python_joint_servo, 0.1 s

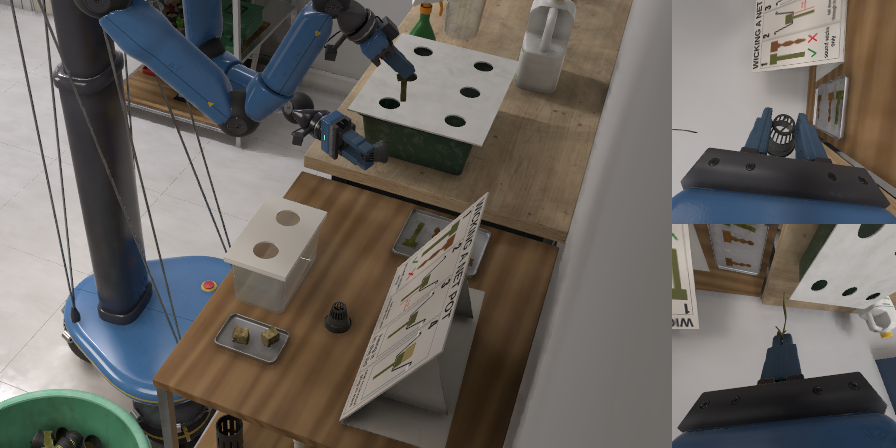R joints -20 36 116 3 -107 -2, 625 -9 387, 66 29 -69, -40 91 0, 2. L joints -25 -6 100 25 -8 60, 566 -24 160, 88 -47 -5, 0 10 -99, 34. Torso joints 744. Base. Camera 863 -1458 1249, -18 73 -66, 95 29 6
right.servo_j([-0.341, 0.630, 2.032, 0.058, -1.861, -0.034])
right.gripper.move(0.002)
left.servo_j([-0.432, -0.103, 1.753, 0.438, -0.147, 1.045])
left.gripper.move(0.034)
torso.move(0.744)
base.move(0.000, 0.000, 0.000)

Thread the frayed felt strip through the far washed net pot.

right.servo_j([-0.342, 0.654, 2.045, 0.081, -1.901, -0.045])
right.gripper.move(0.000)
left.servo_j([-0.436, -0.082, 1.719, 0.327, -0.050, 0.939])
left.gripper.move(0.033)
